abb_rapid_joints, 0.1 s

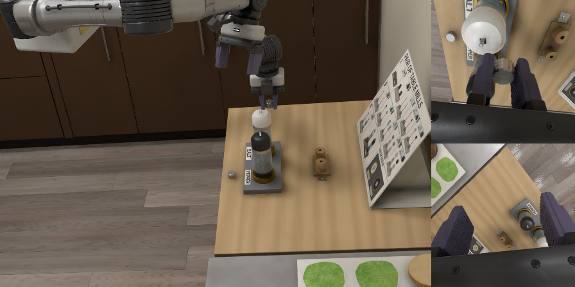R joints 101 19 -110 94 -81 100 -2, 506 -113 1313, -13 -43 -89, -96 28 0, 80. L joints 40 26 -60 88 47 -91 -27, 503 142 1048, -1 0 -100, 97 23 0, 24. Torso joints 638. Base. Camera 998 -1519 2127, -31 76 -57, 95 30 -11
T_ROB_R: MoveAbsJ [101.2,18.6,-110.0,93.6,-80.9,99.8,-1.8], vmax, fine, tool0;
T_ROB_R: g_MoveTo 80.0;
T_ROB_L: MoveAbsJ [40.4,26.4,-60.5,88.4,47.1,-90.6,-26.8], vmax, fine, tool0;
T_ROB_L: g_MoveTo 23.6;
Set_torso [637.6];
Set_base [0.0,0.0,0.0];

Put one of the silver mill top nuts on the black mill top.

T_ROB_R: MoveAbsJ [98.9,18.9,-113.8,88.9,-73.9,100.2,12.0], vmax, fine, tool0;
T_ROB_L: MoveAbsJ [40.9,19.2,-60.6,85.4,44.0,-93.0,-16.7], vmax, fine, tool0;
T_ROB_L: g_MoveTo 13.5;
Set_base [0.0,-0.1,0.0];
